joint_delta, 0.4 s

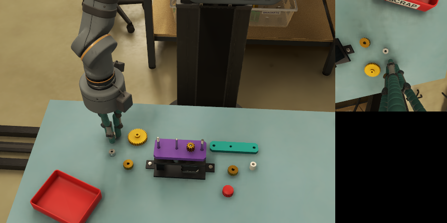R joints 29 -1 49 105 -7 30 -67, 522 -255 14, 0 0 -100, 50 -87 0, 13. Torso joints 817. Base. Camera 1155 -45 857, -65 -7 -76, -8 100 -2

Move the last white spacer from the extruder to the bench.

R500500502498500500500510
